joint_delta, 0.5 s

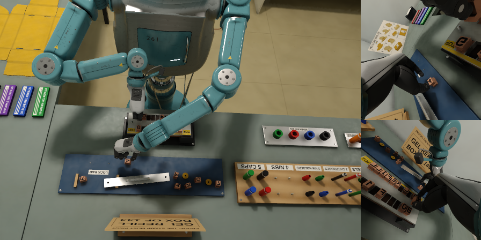R joints 73 29 -87 135 31 -107 98, 387 -80 123, 2 -1 -100, 100 -6 2, 6, tips 15 31 125, 16 59 126, 7 45 63. L joints 83 -2 -98 56 102 -40 -50, 533 -121 56, 21 -2 -98, 9 100 0, 14, tips 15 -26 124, 15 -68 126, 6 -44 74. Torso joints 309. Base. Camera 860 -15 1017, -46 9 -89, 0 100 10

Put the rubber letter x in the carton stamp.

R486440472491476486515494t501509498i501491497m500500500 L501501499502498501502500t500501500i499500500m500500500
